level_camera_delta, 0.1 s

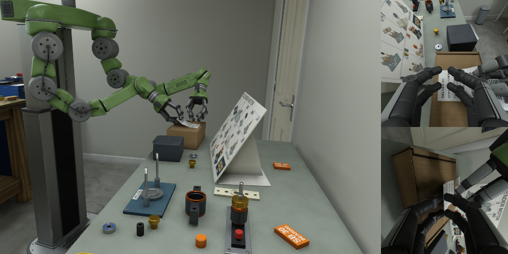R -43 314 1335, 79 59 -18, 57 -81 -13, 0, tips 18 -7 146, 18 5 146, -18 6 146, -18 -6 146. L 35 300 1316, -13 71 -70, -97 4 23, 10, tips 18 13 147, 18 -13 147, -18 -13 147, -18 13 147. Base. Camera 432, 1 26 97, 100 -3 0

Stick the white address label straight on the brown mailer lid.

R501501500500500500501t500503498i500494497m500492497r500506498 L496516497500500500501t500500499i500500500m500500500r500500500 B500500500
